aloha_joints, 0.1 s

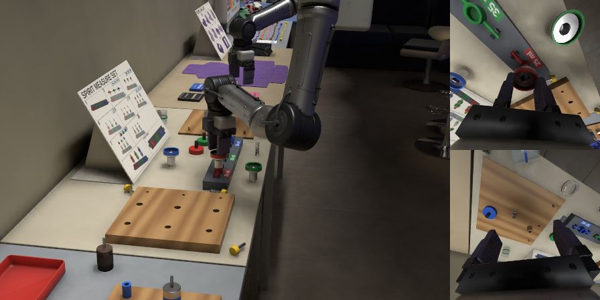R joints 0 70 -36 124 52 -74 10, 297 -379 188, 0 0 -100, -58 81 0, 94. L joints 4 26 -47 115 20 -97 92, 295 125 107, 1 0 -100, -64 76 0, 37. Torso joints 605. Base. Camera 56 1659 701, 13 -92 -36, -99 -15 2
[0.065, 0.445, -0.822, 2.000, 0.346, -1.697, 1.606, 0.40, -0.005, 1.230, -0.630, 2.159, 0.911, -1.289, 0.178, 1.00, 0.605, 0.000, 0.000, 0.000]

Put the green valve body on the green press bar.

[0.061, 0.462, -0.839, 2.065, 0.351, -1.737, 1.587, 0.76, -0.006, 1.229, -0.631, 2.158, 0.909, -1.289, 0.178, 1.00, 0.605, 0.000, 0.000, 0.000]
